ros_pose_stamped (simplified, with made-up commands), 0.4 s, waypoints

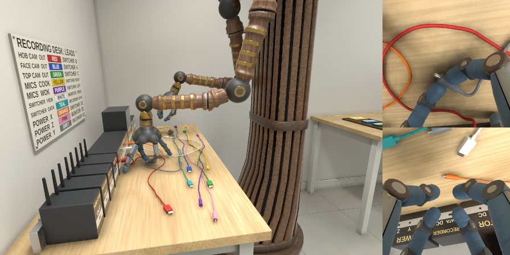R 501 -329 128, 42 0 -91, 78 50 36, 33, tips 0 -26 179, 26 0 179, 0 26 179, -26 0 179. L 594 138 11, 0 -1 -100, -61 79 -1, 8, tips 0 13 163, 129 0 171, 0 -14 163, -126 0 171. Base. Camera 535 1170 436, -14 -96 -25, -99 15 -3
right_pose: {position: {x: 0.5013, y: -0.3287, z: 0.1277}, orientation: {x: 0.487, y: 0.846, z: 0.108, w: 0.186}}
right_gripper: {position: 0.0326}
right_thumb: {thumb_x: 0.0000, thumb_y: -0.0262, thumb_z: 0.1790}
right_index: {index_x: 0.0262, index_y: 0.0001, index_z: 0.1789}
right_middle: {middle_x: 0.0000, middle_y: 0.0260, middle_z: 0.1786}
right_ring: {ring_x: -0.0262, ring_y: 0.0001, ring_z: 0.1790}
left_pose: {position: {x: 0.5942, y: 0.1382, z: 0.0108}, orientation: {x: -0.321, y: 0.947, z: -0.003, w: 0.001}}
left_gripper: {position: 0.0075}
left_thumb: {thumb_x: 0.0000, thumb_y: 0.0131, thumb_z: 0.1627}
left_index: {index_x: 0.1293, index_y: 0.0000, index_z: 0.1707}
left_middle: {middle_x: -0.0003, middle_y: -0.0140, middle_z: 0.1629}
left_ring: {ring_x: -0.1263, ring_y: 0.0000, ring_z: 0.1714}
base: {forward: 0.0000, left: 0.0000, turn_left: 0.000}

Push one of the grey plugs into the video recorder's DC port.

right_pose: {position: {x: 0.5010, y: -0.3286, z: 0.1280}, orientation: {x: 0.487, y: 0.846, z: 0.108, w: 0.186}}
right_gripper: {position: 0.0324}
right_thumb: {thumb_x: 0.0000, thumb_y: -0.0260, thumb_z: 0.1782}
right_index: {index_x: 0.0261, index_y: 0.0001, index_z: 0.1789}
right_middle: {middle_x: 0.0000, middle_y: 0.0264, middle_z: 0.1789}
right_ring: {ring_x: -0.0265, ring_y: 0.0001, ring_z: 0.1791}
left_pose: {position: {x: 0.5945, y: 0.1382, z: 0.0384}, orientation: {x: -0.321, y: 0.947, z: -0.003, w: 0.002}}
left_gripper: {position: 0.0000}
left_thumb: {thumb_x: 0.0000, thumb_y: 0.0086, thumb_z: 0.1597}
left_index: {index_x: 0.1244, index_y: 0.0000, index_z: 0.1735}
left_middle: {middle_x: -0.0005, middle_y: -0.0070, middle_z: 0.1580}
left_ring: {ring_x: -0.1152, ring_y: 0.0000, ring_z: 0.1768}
base: {forward: 0.0002, left: -0.0001, turn_left: -0.001}
